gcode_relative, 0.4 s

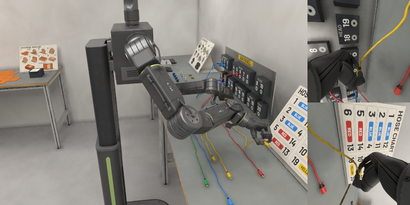R 552 -317 103, 19 -70 -69, 98 20 6, 3, tips 14 27 90, 16 48 92, 6 37 54, -8 36 48, -18 34 44. L 560 179 102, 15 71 -69, -98 17 -5, 4, tips 14 -26 90, 16 -48 91, 5 -38 54, -8 -35 48, -19 -34 44. Base. Camera 35 -1188 687, 7 92 -38, 99 -10 -5

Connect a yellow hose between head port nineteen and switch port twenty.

T1 G91 G1 X-9.1 Y49.3 Z9.1 A0.9 B0.9 C15.6 S0.0
T1 M100 (thumb) 0.5 4.1 -2.1
T1 M100 (index) 0.6 -3.1 -2.0
T1 M100 (middle) 0.0 1.0 -1.1
T1 M100 (ring) 0.1 -0.1 -1.0
T1 M100 (little) -0.3 1.0 -1.1
T2 G91 G1 X-12.9 Y-26.9 Z7.9 A-1.2 B0.8 C-16.4 S0.0
T2 M100 (thumb) 0.7 -4.2 -1.1
T2 M100 (index) 0.0 3.9 -2.0
T2 M100 (middle) 0.0 0.1 -1.4
T2 M100 (little) -0.2 -1.0 -1.0
